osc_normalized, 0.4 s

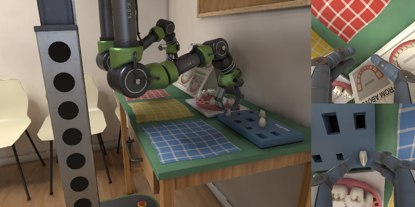R 463 -135 840, 0 0 -100, -100 1 0, 27, tips 0 -23 145, 12 21 147, -12 21 146. L 415 354 922, 0 0 -100, 76 65 0, 28, tips 0 23 145, 12 -22 146, -12 -22 147. Base. Camera -52 -913 1147, 26 92 -30, 96 -28 -4

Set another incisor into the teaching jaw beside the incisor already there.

[0.001, 0.003, -0.070, 0.000, 0.000, 0.000, 0.58, 0.000, 0.000, 0.000, 0.000, 0.000, 0.000, 0.000, 0.000, 0.000, 0.000, 0.000, 0.000, 0.000, 0.000, 0.000, 0.55, 0.000, 0.000, 0.000, 0.000, 0.000, 0.000, 0.000, 0.000, 0.000, 0.000, 0.000, 0.000]
